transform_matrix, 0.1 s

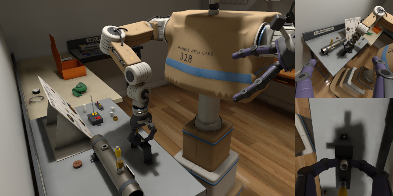R 353 -88 75, 0 -1 -100, 96 -26 0, 16, tips 0 -17 130, 0 16 131. L 347 272 455, 21 -80 -56, -81 -46 36, 126, tips 0 75 146, 0 -74 147. Base. Camera 858 495 660, -61 -65 -44, -71 70 -6
right matrix: 0.265 0.964 -0.004 0.353 0.964 -0.265 -0.008 -0.088 -0.008 -0.002 -1.000 0.075; gripper: 0.016; thumb: 0.000 -0.017 0.130; index: 0.000 0.016 0.131
left matrix: 0.550 -0.808 0.210 0.347 -0.373 -0.463 -0.804 0.272 0.747 0.364 -0.557 0.455; gripper: 0.126; thumb: 0.000 0.075 0.146; index: 0.000 -0.074 0.147
base: 0.000 0.000 0.000

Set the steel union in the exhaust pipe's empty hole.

right matrix: 0.265 0.964 -0.004 0.353 0.964 -0.265 -0.008 -0.088 -0.009 -0.002 -1.000 0.083; gripper: 0.000; thumb: 0.000 -0.005 0.122; index: 0.000 -0.004 0.118
left matrix: 0.550 -0.808 0.211 0.347 -0.374 -0.464 -0.803 0.272 0.747 0.363 -0.557 0.455
